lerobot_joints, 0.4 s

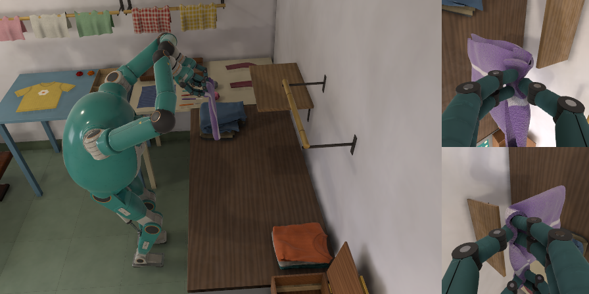R joints 121 43 -55 103 77 -108 -99, 472 -20 1276, 68 0 -74, -74 -1 -68, 0, tips 0 -8 145, 12 4 147, -12 4 147. L joints 116 59 -56 113 -99 101 78, 479 101 1250, 66 -1 -75, 75 1 66, 1, tips 0 12 144, 12 -5 146, -12 -8 144. Torso joints 471. Base. Camera 511 -1392 2170, 1 74 -67, 100 -6 -5
{"right_j1.pos": 121.1, "right_j2.pos": 43.1, "right_j3.pos": -54.6, "right_j4.pos": 102.9, "right_j5.pos": 76.8, "right_j6.pos": -107.8, "right_j7.pos": -99.1, "right_grip.pos": 0, "right_thumb_x.pos": 0.0, "right_thumb_y.pos": -8.0, "right_thumb_z.pos": 145.3, "right_index_x.pos": 11.5, "right_index_y.pos": 4.1, "right_index_z.pos": 147.1, "right_middle_x.pos": -11.5, "right_middle_y.pos": 4.0, "right_middle_z.pos": 147.2, "left_j1.pos": 115.8, "left_j2.pos": 59.0, "left_j3.pos": -55.8, "left_j4.pos": 113.3, "left_j5.pos": -99.3, "left_j6.pos": 100.9, "left_j7.pos": 78.2, "left_grip.pos": 1, "left_thumb_x.pos": 0.0, "left_thumb_y.pos": 11.7, "left_thumb_z.pos": 144.4, "left_index_x.pos": 11.5, "left_index_y.pos": -4.6, "left_index_z.pos": 146.0, "left_middle_x.pos": -11.5, "left_middle_y.pos": -8.0, "left_middle_z.pos": 144.2, "t1.pos": 471.3, "forward.pos": 0.0, "left.pos": 0.0, "turn_left.pos": 0.0}

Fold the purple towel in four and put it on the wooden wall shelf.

{"right_j1.pos": 121.1, "right_j2.pos": 43.2, "right_j3.pos": -54.6, "right_j4.pos": 103.0, "right_j5.pos": 76.9, "right_j6.pos": -107.8, "right_j7.pos": -99.0, "right_grip.pos": 0, "right_thumb_x.pos": 0.0, "right_thumb_y.pos": 9.5, "right_thumb_z.pos": 136.1, "right_index_x.pos": 11.5, "right_index_y.pos": -10.5, "right_index_z.pos": 139.8, "right_middle_x.pos": -11.5, "right_middle_y.pos": -11.5, "right_middle_z.pos": 139.2, "left_j1.pos": 115.9, "left_j2.pos": 58.9, "left_j3.pos": -55.8, "left_j4.pos": 113.2, "left_j5.pos": -99.3, "left_j6.pos": 101.0, "left_j7.pos": 78.3, "left_grip.pos": 0, "left_thumb_x.pos": 0.0, "left_thumb_y.pos": -2.2, "left_thumb_z.pos": 138.0, "left_index_x.pos": 11.5, "left_index_y.pos": 7.8, "left_index_z.pos": 139.9, "left_middle_x.pos": -11.5, "left_middle_y.pos": -1.5, "left_middle_z.pos": 141.7, "t1.pos": 471.3, "forward.pos": 52.4, "left.pos": 62.4, "turn_left.pos": 0.2}
